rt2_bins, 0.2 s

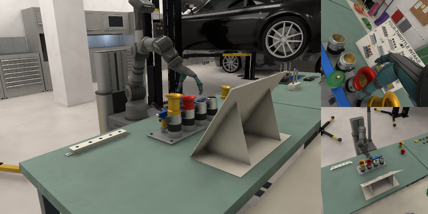R 538 -99 186, -3 2 -100, 94 35 -2, 81, tips 13 -11 103, 18 90 104, 4 90 106. Base. Camera 1188 -921 419, -68 68 -28, 71 70 -4

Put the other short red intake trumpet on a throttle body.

0 126 157 131 128 128 130 0 128 128 128 128 128 128 128 128 128 128 128 128
